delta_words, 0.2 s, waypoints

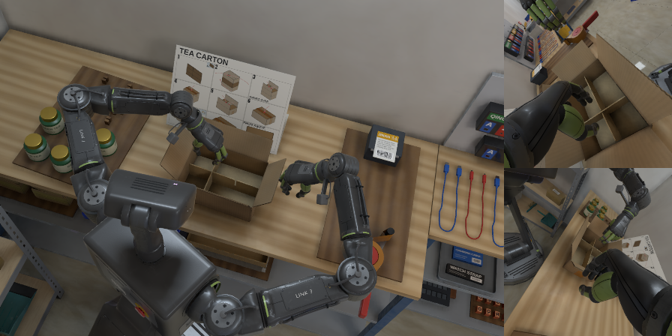R 215 1337 735, 0 100 0, -92 0 39, 18, tips 15 30 125, 21 63 125, 4 63 125, -12 64 121, -28 66 109. L -45 1413 897, -9 100 3, -93 -9 35, 44, tips 15 -18 124, 24 -76 125, 6 -78 125, -10 -40 66, -22 -39 60. Base. Camera 1582, 6 85 52, 100 -7 0

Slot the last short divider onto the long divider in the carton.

R right 0t500500500i500500500m500500500r500500500l500501500 L left 26 up 37 away 10 tipaway 0 open 1t500500500i500500500m500501500r500500500l500500500 B500500500
